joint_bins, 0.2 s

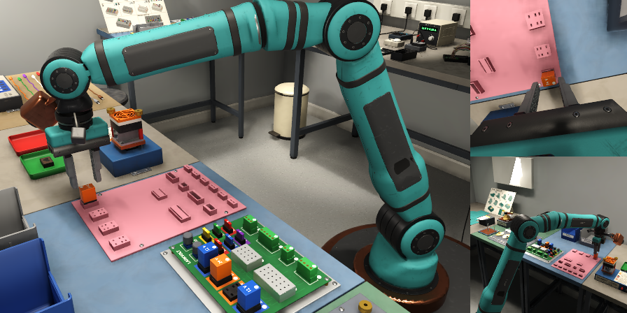R joints 7 21 80 0 78 68, 861 -100 63, 0 0 -100, 96 26 0, 38. Camera 838 751 512, -30 -84 -45, -94 34 0

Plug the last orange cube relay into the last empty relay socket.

128 128 128 128 128 128 87
